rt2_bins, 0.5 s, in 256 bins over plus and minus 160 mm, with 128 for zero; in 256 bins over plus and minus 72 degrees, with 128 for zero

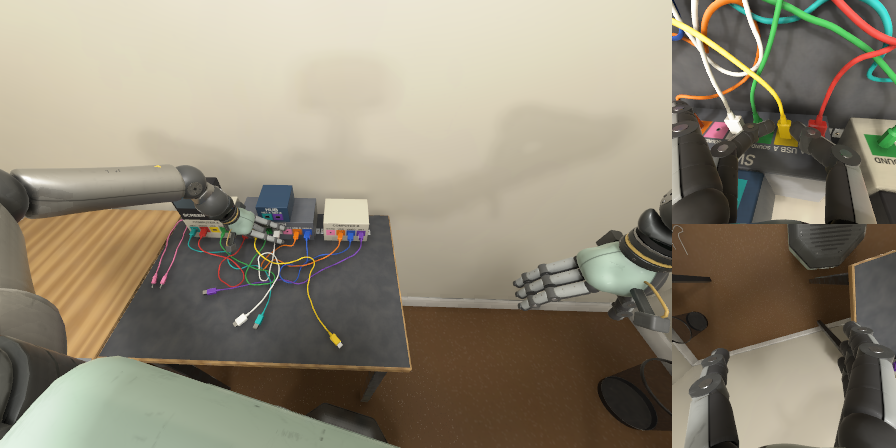R 423 -331 275, 0 0 -100, 0 100 0, 126, tips 0 -75 145, 23 74 147, 0 74 147, -23 74 147. L 576 413 56, 34 -9 -94, -8 99 -13, 16, tips 0 15 143, 23 -101 131, 0 -18 146, -23 -99 132. Base. Camera 129 19 703, 64 17 -75, 25 -97 0

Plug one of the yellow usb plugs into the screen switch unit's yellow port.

0 129 128 128 128 128 128 0 128 128 128 128 128 128 128 128 128 128 128 128 124 125 143 128 128 124 179 128 133 129 128 127 127 128 127 129 128 128 128 128 128 128
